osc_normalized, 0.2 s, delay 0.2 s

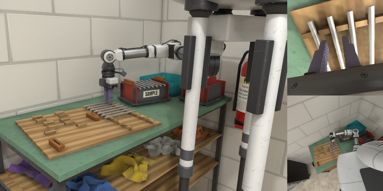R 661 250 52, 0 0 -100, -98 -21 0, 26. Base. Camera -523 687 413, 85 -46 -26, -47 -88 2

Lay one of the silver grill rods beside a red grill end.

[-0.001, 0.000, -0.009, 0.000, 0.000, 0.000, 0.53, 0.000, 0.000, 0.000]
